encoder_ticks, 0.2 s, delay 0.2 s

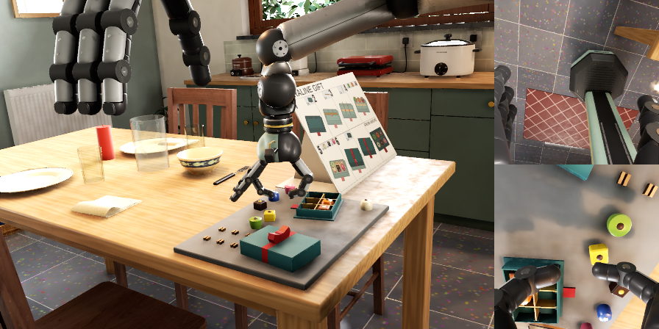R joints 89 48 -107 88 -72 0 116, 554 -320 69, 1 1 -100, 97 25 1, 29, tips 0 -24 129, 23 98 133, 0 22 130, -23 102 129. L joints -26 139 50 123 -73 41 -109, 424 237 387, 0 0 -100, 0 -100 0, 126, tips 0 76 145, 23 -74 147, 0 -74 147, -23 -74 147. Torso joints 724. Base. Camera 172 562 424, 44 -85 -28, -89 -44 -7
3058,2590,832,3051,1234,2044,3368,29,0,-24,129,23,98,133,0,22,130,-23,102,129,1753,3625,2612,3445,1221,2515,807,126,0,76,145,23,-74,147,0,-74,147,-23,-74,147,724,0,0,2048

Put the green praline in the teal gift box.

3036,2474,831,2912,1251,2070,3289,29,0,-25,129,23,103,129,0,22,131,-23,102,129,1754,3624,2613,3447,1220,2516,808,126,0,76,145,23,-74,147,0,-74,147,-23,-74,147,724,0,0,2048
